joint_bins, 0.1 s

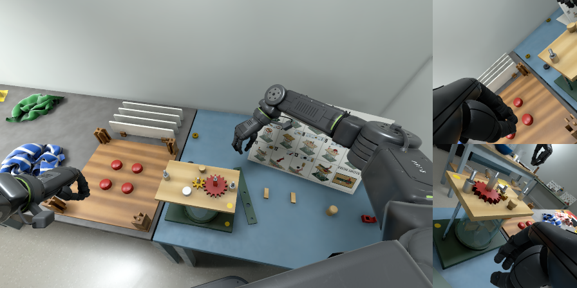R joints 57 43 -70 66 115 -77 -84, 508 -212 176, -14 11 -98, -10 99 12, 10, tips 13 28 105, 20 51 106, 5 51 105, -8 34 56, -18 33 50. L joints 15 75 -25 140 53 -64 35, 398 233 293, 0 0 -100, -92 39 0, 0, tips 13 -36 104, 20 -43 106, 5 -42 105, -8 -34 51, -18 -34 46. Torso joints 855. Base. Camera 127 -18 738, 60 -15 -79, -25 -97 0

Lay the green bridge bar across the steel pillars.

122 134 123 140 124 146 131 129 128 126 128 127 129 128 128 133 128 128 128 128 128 128 128 128 128 128 128 128 128 128 0 128 128 128 128 128 128 128 128 128 128 128 128 128 128 128 128 128 128 128
